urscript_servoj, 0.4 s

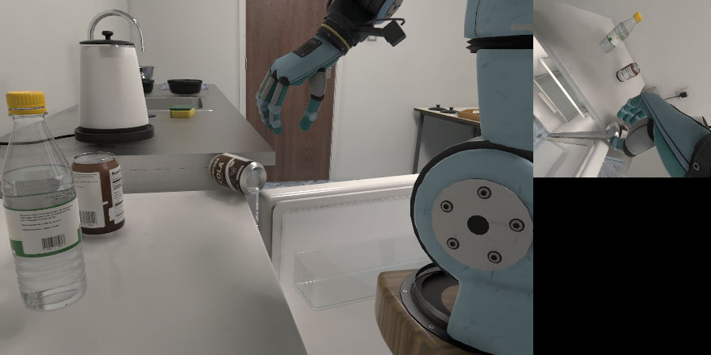R joints 55 0 -39 130 -132 -60 37, 338 -429 996, 7 -27 -96, 97 25 0, 36, tips 15 21 125, 21 72 125, 4 72 126, -12 73 122, -28 75 109. Torso joints 525. Camera 498 219 1100, -18 -94 -28, -98 18 1
servoj([0.9635, 0.0029, -0.6762, 2.2625, -2.2971, -1.0393, 0.6506])
rq_move(159)
set_thumb([0.015, 0.021, 0.125])
set_index([0.021, 0.072, 0.125])
set_middle([0.004, 0.072, 0.126])
set_ring([-0.012, 0.073, 0.122])
set_little([-0.028, 0.075, 0.109])
set_torso([0.525])

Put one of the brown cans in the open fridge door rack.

servoj([0.9510, 0.0757, -0.6639, 2.1844, -2.3215, -1.0923, 0.7097])
rq_move(155)
set_thumb([0.015, 0.019, 0.125])
set_index([0.021, 0.074, 0.125])
set_middle([0.004, 0.074, 0.126])
set_ring([-0.012, 0.074, 0.121])
set_little([-0.027, 0.076, 0.109])
